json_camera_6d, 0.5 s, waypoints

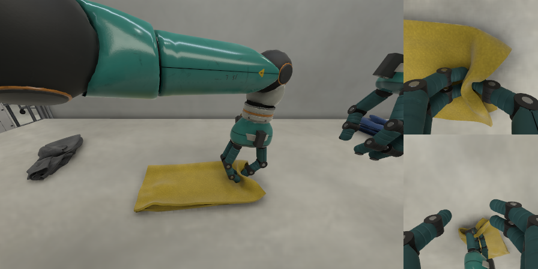R 287 10 263, -26 86 45, -30 37 -88, 49, tips 0 -34 146, 12 32 147, -12 32 147. L 95 100 357, -11 90 41, 99 6 14, 2, tips 0 9 140, 12 -11 143, -12 -10 143. Base. Head 0 25. Camera 1059, 0 -91 -42
{"right": {"position": [0.287, 0.010, 0.263], "rotation": [0.918, 0.361, -0.164, -0.302, 0.369, -0.879], "gripper": 0.049, "thumb": [0.000, -0.034, 0.146], "index": [0.012, 0.032, 0.147], "middle": [-0.012, 0.032, 0.147]}, "left": {"position": [0.095, 0.100, 0.357], "rotation": [-0.097, -0.421, 0.902, 0.989, 0.062, 0.135], "gripper": 0.002, "thumb": [0.000, 0.009, 0.140], "index": [0.012, -0.011, 0.143], "middle": [-0.012, -0.010, 0.143]}, "base": [0.000, 0.000, 0.000], "head": [0.001, 0.436]}

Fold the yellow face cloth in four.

{"right": {"position": [0.287, 0.011, 0.264], "rotation": [0.918, 0.361, -0.163, -0.300, 0.367, -0.880], "gripper": 0.049, "thumb": [0.000, -0.034, 0.146], "index": [0.012, 0.032, 0.147], "middle": [-0.012, 0.033, 0.147]}, "left": {"position": [0.088, 0.102, 0.358], "rotation": [-0.096, -0.421, 0.902, 0.989, 0.064, 0.135], "gripper": 0.013, "thumb": [0.000, 0.014, 0.144], "index": [0.012, -0.014, 0.146], "middle": [-0.012, -0.013, 0.146]}, "base": [0.000, 0.000, 0.000], "head": [0.001, 0.436]}
